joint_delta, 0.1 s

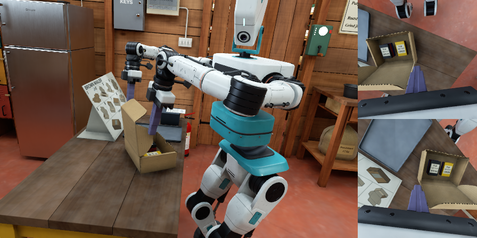R joints 99 52 -87 101 -81 87 -137, 487 -221 192, 10 16 -98, -12 98 15, 0. L joints 97 31 -85 104 93 -87 80, 456 66 193, 13 -14 -98, -9 98 -15, 0. Torso joints 325. Base. Camera 681 860 541, -36 -87 -34, -93 35 8

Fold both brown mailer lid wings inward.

R482509516521528471511501 L480500518515496541515500 B500500500
